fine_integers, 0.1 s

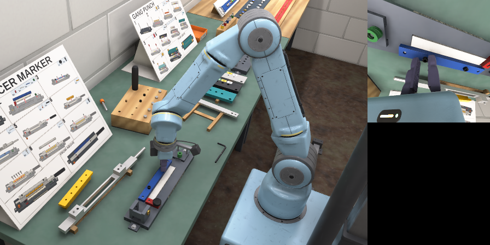R 419 126 900, 0 0 -100, -53 84 0, 17. Base. Camera 85 862 1717, 28 -73 -62, -90 -42 9
41928,12571,90010,8748,-30167,-12,1676,0,0,0

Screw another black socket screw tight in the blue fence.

41620,12316,90010,15903,-27084,-9,1676,1,-14,0
